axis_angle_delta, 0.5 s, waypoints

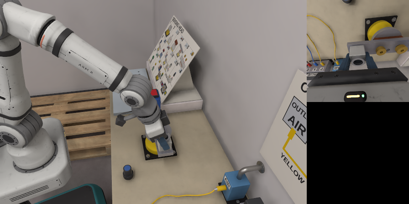R 489 -270 130, 33 -9 -94, 26 97 0, 41. Camera 267 -688 673, 32 71 -63, 91 -42 -2

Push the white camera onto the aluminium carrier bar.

position: -0.1 0.0 0.3; gripper: 5.2
